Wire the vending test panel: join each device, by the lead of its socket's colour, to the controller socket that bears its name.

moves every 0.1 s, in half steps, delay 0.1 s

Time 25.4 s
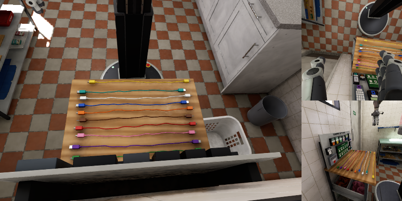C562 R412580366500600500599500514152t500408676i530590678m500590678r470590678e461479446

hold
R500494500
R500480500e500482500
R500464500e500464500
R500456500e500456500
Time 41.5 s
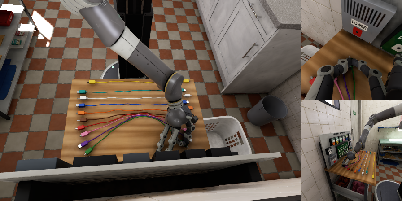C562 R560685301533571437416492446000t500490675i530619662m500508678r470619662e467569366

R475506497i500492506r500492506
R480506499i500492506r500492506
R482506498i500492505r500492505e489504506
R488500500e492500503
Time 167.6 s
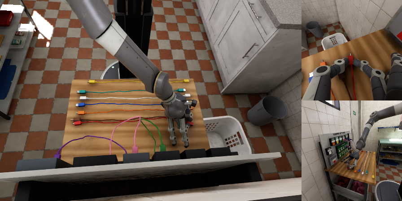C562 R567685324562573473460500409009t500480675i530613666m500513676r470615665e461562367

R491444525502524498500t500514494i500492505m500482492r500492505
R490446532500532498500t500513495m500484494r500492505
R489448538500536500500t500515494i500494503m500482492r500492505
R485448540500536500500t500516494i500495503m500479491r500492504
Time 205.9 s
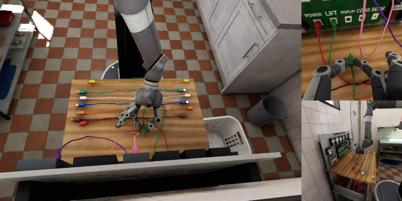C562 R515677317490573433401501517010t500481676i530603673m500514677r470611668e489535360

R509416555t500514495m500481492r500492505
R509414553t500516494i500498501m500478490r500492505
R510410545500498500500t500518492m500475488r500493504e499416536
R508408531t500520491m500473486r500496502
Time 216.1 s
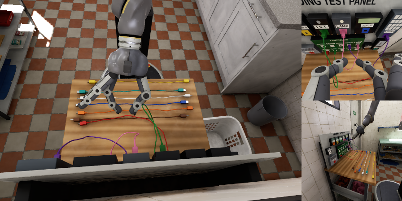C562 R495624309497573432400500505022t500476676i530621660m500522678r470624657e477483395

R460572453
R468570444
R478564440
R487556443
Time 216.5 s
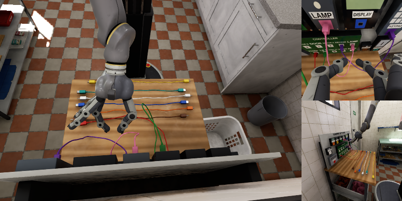C562 R487640298497573432400501505022t500476676i530621661m500522678r470625657e467498384

R492544453i500505496
R495532462
R499520476
R500510488i500501499
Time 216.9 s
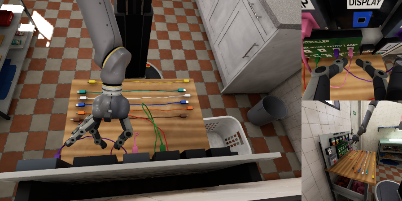C562 R485649288497573432400500505022t500476676i530624658m500522678r470625657e466510377

hold
R500500500
R500500500
hold
R500502498
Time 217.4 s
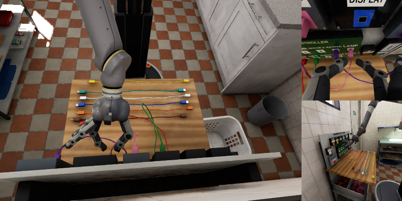C562 R485650287497573432400500505022t500476676i530625657m500522678r470625657e466512375

R499508492
R498514486
R498516482
R497516480
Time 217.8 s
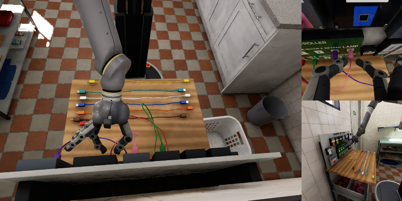C562 R485651285497573432400500505022t500476676i530625657m500522678r470625657e466514374

R500516482
R500514484
R501510490
hold
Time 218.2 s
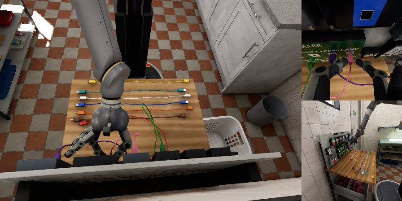C562 R484655281497573432400500505022t500476676i530625657m500522678r470625657e467518372

hold
Rt500504500m500496500
Rt500505500
Rt500501500m500496500
Rm500495500
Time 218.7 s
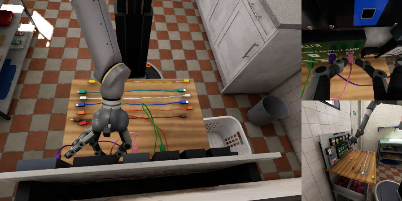C562 R484656281497573432400500505018t500478676i530625657m500519678r470625657e467518372

hold
Rm500495500
Rm500495500
Rt500501500m500499500
Rt500515495i500497502m500480491r500497503
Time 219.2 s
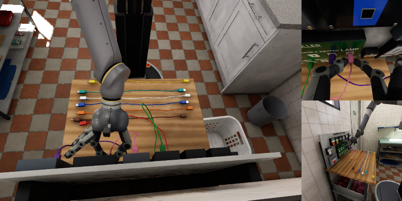C562 R484656281497573432400500505014t500477676i530625657m500515678r470625657e467518372

Rt500529487i500494505m500462477r500493506
R500500498t500538480i500493506m500450464r500493506
R501498490i500492506r500492506
R500498482i500492506r500492506
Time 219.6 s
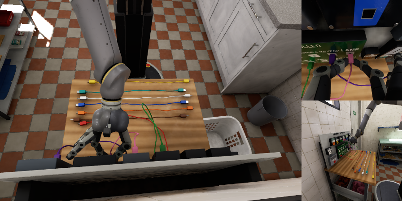C562 R484656281497573432400501505009t500480675i530619662m500512677r470619662e467519372

R499496474498500502500i500492506r500492506
R500496470i500492505r500492505
R500496470t500534481i500492505r500492505
R500496468i500492505r500492505
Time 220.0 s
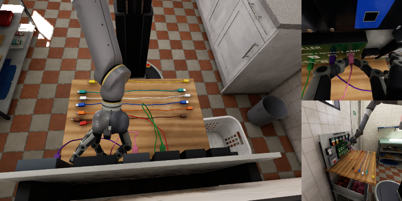C562 R485656280497574433400500505008t500481675i530609669m500513677r470609669e469519371

Ri500492505r500492505
R500496468496500501500i500492504r500492505
hold
hold
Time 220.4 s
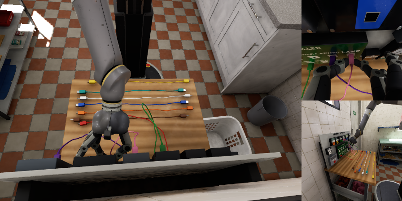C562 R485656279497574433400500505008t500482674i530599674m500513677r470600674e469519371

Ri500496502r500499500
hold
R498496468
Ri500499500r500498500
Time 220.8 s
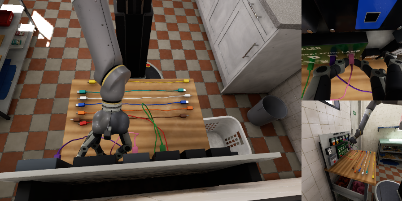C562 R485656279497574433400500505008t500482674i530595676m500513677r470598675e469519371

hold
Rr500497501
hold
hold
hold
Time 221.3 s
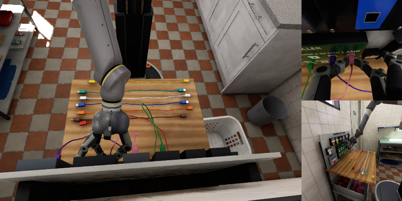C562 R485656279497574433400500505008t500482674i530594676m500513677r470595676e469519371

R498496470t500531483m500452467
R499498480t500516494m500474488
R501500490t500499500m500499500
R499500494t500498500m500501500
R499500496t500500499m500499500
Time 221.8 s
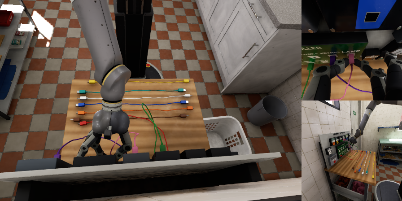C562 R485655279497574432400500505010t500481674i530594676m500514678r470595676e468519371

R499494506t500499500m500500499
R500486518t500497500m500502500
R504470534m500502499
R510456547500500498500t500497500m500502499
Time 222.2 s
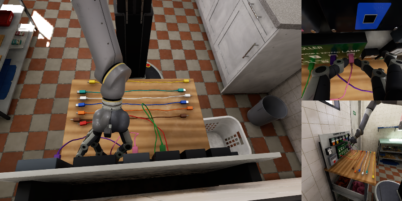C562 R485654281497573432400500505015t500479674i530594676m500517678r470594676e468517372

R516442558500504498500t500500501i500509496m500504500r500509496
R515440567500510498500t500500501i500519490r500517491
R511446569500518498500t500500501i500520489m500503501r500517491
R507458566502526498500t500499501i500516489r500516489
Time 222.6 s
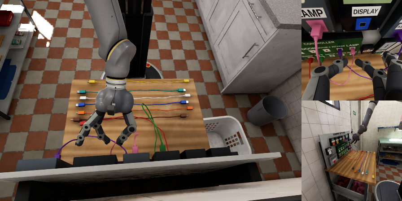C562 R488642293495573431400501509020t500477675i530603673m500520678r470602673e468504379

R503476554502530500500i500512491r500514489
R497492543500534502500i500509492m500501500r500512491
R494502535500538500500t500499500i500507494
R492508531500538500500r500504497
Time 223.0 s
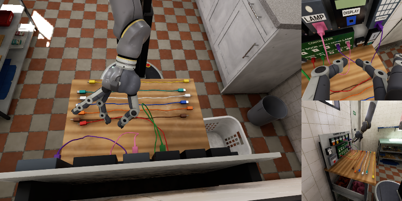C562 R488636306481573434405502530022t500476676i530622660m500522678r470620660e477495382

R491514527502538502500
R491520525502538502500i500505496
R491526525500538502500
R487532526500538500500i500503497
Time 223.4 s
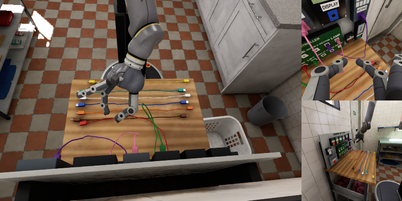C562 R485639313463573443417502556023t500475676i530622660m500522678r470625657e486496379

R485536524500538500500
R483540522500538502500e520540469
R481544521500536502500
R480546519500536500500
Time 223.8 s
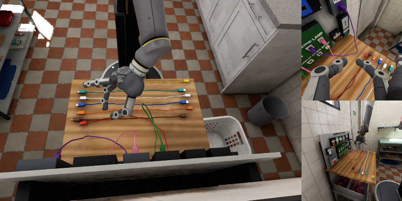C562 R482646319448573456437502577024t500475676i530625657m500522678r470625657e492503373

R478548515500538500500
R475548511502536500500
R471552508502536500500
R466552504500536500500e493560477
